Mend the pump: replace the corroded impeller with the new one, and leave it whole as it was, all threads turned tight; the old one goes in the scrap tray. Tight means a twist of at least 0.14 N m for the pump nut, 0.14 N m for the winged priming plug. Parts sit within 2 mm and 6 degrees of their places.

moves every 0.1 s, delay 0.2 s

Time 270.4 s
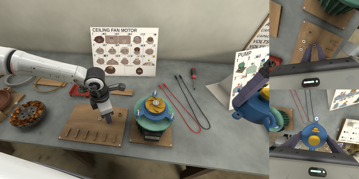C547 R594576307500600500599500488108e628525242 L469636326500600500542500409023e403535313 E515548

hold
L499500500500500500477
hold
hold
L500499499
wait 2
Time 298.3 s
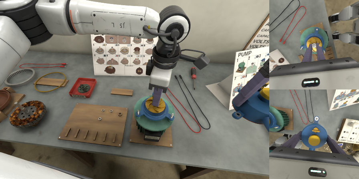C547 R594576307500600500599500488108e628525242 L520591321500600500489500401018e445518321 E515548

L499500499500443500500
L499500499500443500500
L500500499500444500500
L500499500500444500500
L499499500500443500500e501489497
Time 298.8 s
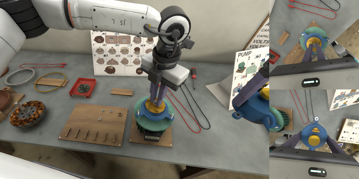C547 R594576307500600500599500488108e628525242 L520591321500600500583500444018e446514320 E515548

L499499499500443500500
L499499499501444500500
L500500499500444500500
L500500499500443500500
L499500500500443500500
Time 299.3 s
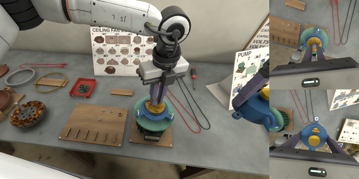C547 R594576307500600500599500488108e628526242 L520591321500600500588500548018e446509318 E515548

L499499500500443500500e503485494
L499499500500457500482
L500499500500480500500
L499500499500495500500
hold
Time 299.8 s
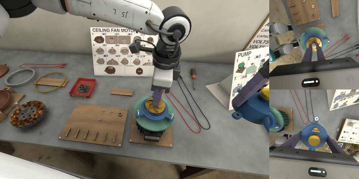C547 R594576307500600500599500488108e628526242 L520591321500600500514500599018e448504316 E515548

hold
hold
L499500500500513500500
L499500500500536500500
L499500500500552500500
L499500499500556500500
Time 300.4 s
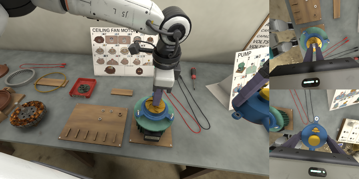C547 R594576307500600500599500488108e628526242 L520591321500600500538500593012e447505317 E515548

L499500499500556500500
L499500499500557500500
L499500499500557500500e498507502
L499500499500556500500
L499500499500556500500
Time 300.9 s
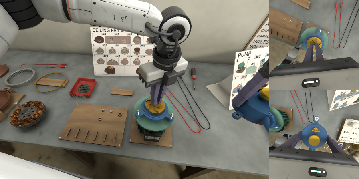C547 R594576307500600500599500488108e628526242 L520591321500600500598500520012e446511319 E515548

L499500499500557500500
L499500499500557500500
L499500499500557500500
L499500499500557500500
L499500499500557500500e500504501
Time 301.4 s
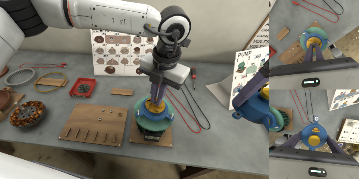C547 R594576307500600500599500488108e628525242 L520591321500600500564500423012e445516320 E515548

L499500500500557500500
L499500500500556500500
L499500500500556500500
L499500500501557500500
L499500500501557500500
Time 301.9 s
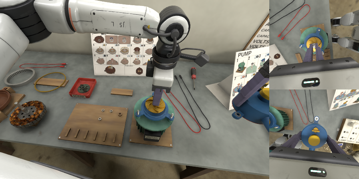C547 R594576307500600500599500488108e628525242 L520591321500600500451500413012e445519321 E515548

L499500500500557500500
L499500500500557501500
L499500500501557500500e500500500
L499500500501557500500
L499500500501558500500
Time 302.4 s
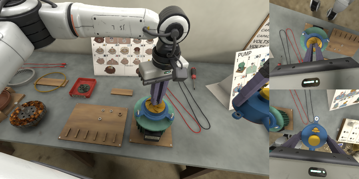C547 R594576307500600500599500488108e628525242 L520591321500600500400500492012e445522322 E515548

L499500500500557500500
L499500500500556500500
L499499499501544500500
L499499499501521500500
L499499500500506500500
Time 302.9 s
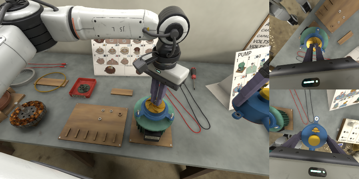C547 R594576307500600500599500488108e628525242 L520591321500600500448500585014e445525322 E515548

hold
hold
L499499500500500500510
L499499500500500500505
hold
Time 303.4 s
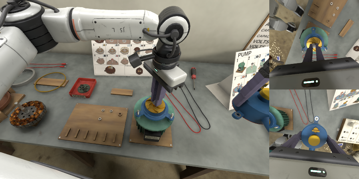C547 R594576307500600500599500488108e628525242 L520591321500600500452500588013e445525322 E515548

hold
L500500499
hold
L500493499500500500505
L499481499
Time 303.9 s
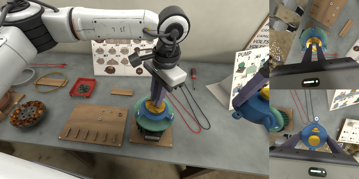C547 R594576307500600500599500488108e628525242 L520591321500600500452500588018e445525322 E515548

L494476501500490500500
L484482504500472500500
L475490507500458500500
L469496509500453500500e472493498
L468499509500452500500e469492496
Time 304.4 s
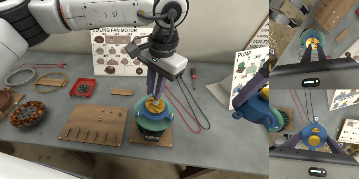C547 R594576307500600500599500488108e628525242 L514582323500600500423500564023e439520322 E515548

L469499509500451500500
R495495500 L470499509500451500500
R487495502 L470500508499451500500
R478495503 L470500509499451500500
R471495505 L469500509500452500500
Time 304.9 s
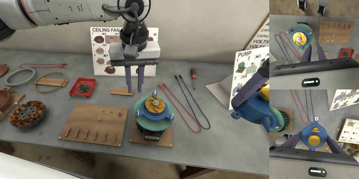C547 R592576307500600500599500488108e627525243 L497582328500600500403501475023e422518319 E515548

R465495506 L469502509500452500500e473497490
R459495507 L471504508500451500500
R456495507 L474505507500451500500
R455496507 L476508507499451500500
R455496508e478493527 L478509507499451500500
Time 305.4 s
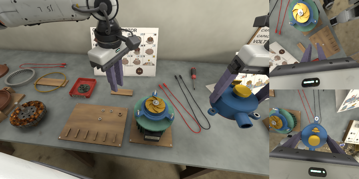C547 R569576311500600500599500488108e620524256 L480584334501600500472500404023e408518314 E515548

R454495508e475491527 L480511506500452501500
R454495508e474494526 L481520505501461500500
R454495508e472495525 L479536506500478500500
R454496508e469494524 L482549505500492500500
R455495508e468495522 L491557503
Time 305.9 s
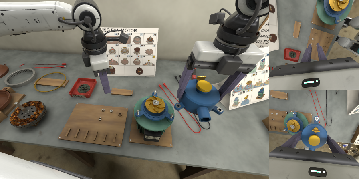C547 R544576316500600500599500488108e606521272 L469598338500600500538500407023e400523310 E515548

R458495507e467495520 L498557500501500500500
R461496506e470496516 L500553499
R468499505e475497512 L500543499
R476503504e482500508 L500530500
R486508502e488504506 L500517500
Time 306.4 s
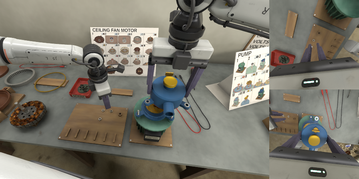C547 R523577320500600500599500488108e589519282 L468626338500600500539500408023e401534312 E515548

R494513500e498507502 L500507500
R499514500e501507501
R501511499e502505500
R500506499e501503500 L500499499
Re500501500
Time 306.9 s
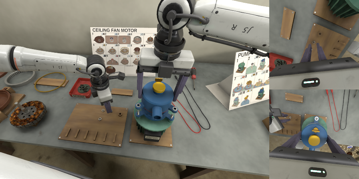C547 R520585320500600500599500488108e586523284 L468629338500600500538500408023e401536312 E515548

hold
R500495499
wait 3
L501500500
hold
R501496500
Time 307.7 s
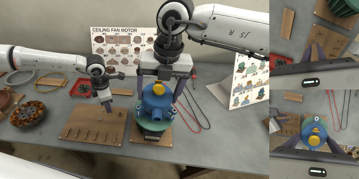C547 R520586320500600500599500488108e586524284 L468629338500600500538500408023e402536312 E515548

hold
hold
hold
R499499499
R499503499
R500504499
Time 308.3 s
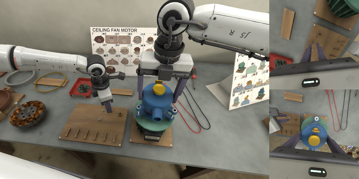C547 R521586321500600500599500488108e586524284 L468629338500600500538500408023e402536312 E515548

R500502500
R500502500
R500502499
R500502499
R500502500
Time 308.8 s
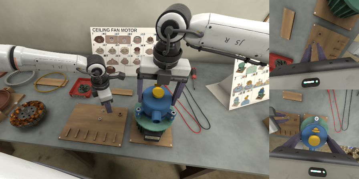C547 R520590321500600500599500488108e586526284 L468629338500600500538500408023e402536312 E515548

R500502500
R500502499
R500502499
R500501499
R499499500
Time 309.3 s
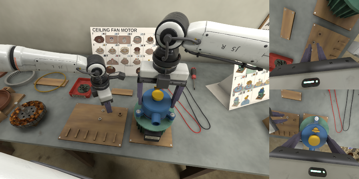C547 R521594321500600500599500488108e587528284 L468629338500600500538500408023e402536312 E515548

hold
hold
L500508500500499500500
L500516500500497500500
L500517500
L500513500
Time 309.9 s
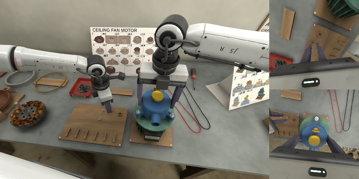C547 R521595321500600500599500488108e586528285 L468632338500600500540500408023e402538313 E515548

L500507500
L500502500
hold
L500500500500500500477
hold
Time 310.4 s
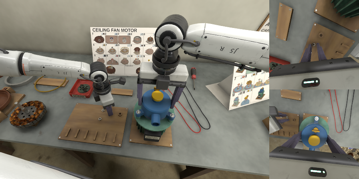C547 R521595321500600500599500488108e586528285 L468636338500600500541500409023e403540313 E515548

hold
hold
hold
hold
R500502499500500500520
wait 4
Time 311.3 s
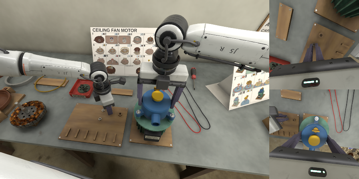C547 R521595321500600500599500488108e587528285 L468636338500600500541500409012e403540313 E515548

R500501500 L500499500
hold
R500500500
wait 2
R500489500500501500500
R500476500500502500500 L500498500
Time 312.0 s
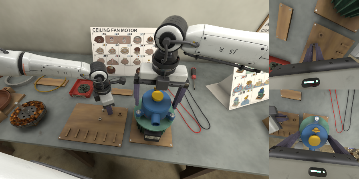C547 R520595321500600500599500488128e587529285 L468636338500600500541500409012e403540313 E515548

R500464500500503500500 L500487500e497491499
R503458499500503500500 L500473500e495485498
R516460496500504500500e502487498 L499458500e493480496
R532468493500505500500e524484485 L500446499499501500500
R547482490500505500500e538487477 L501440499
